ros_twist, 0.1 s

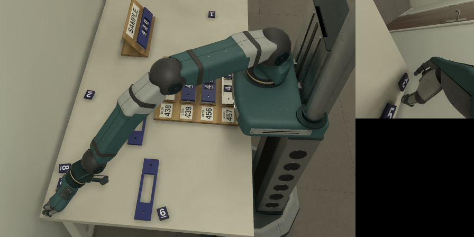R 735 346 813, 63 -23 -74, 34 94 0, 44, tips 15 6 124, 15 87 125, 7 43 74. Base. Camera 310 838 1989, 2 -58 -81, -100 -3 0

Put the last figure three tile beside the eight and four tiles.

twist: {linear: {x: -0.007, y: 0.000, z: -0.038}, angular: {x: 0.00, y: 0.00, z: 0.00}}
gripper: {position: 0.042}
thumb: {thumb_x: 0.000, thumb_y: 0.033, thumb_z: 0.000}
index: {index_x: 0.000, index_y: -0.031, index_z: 0.000}
middle: {middle_x: 0.000, middle_y: 0.000, middle_z: 0.000}
cmd_vel: {linear: {x: 0.000, y: 0.000}, angular: {z: 0.00}}
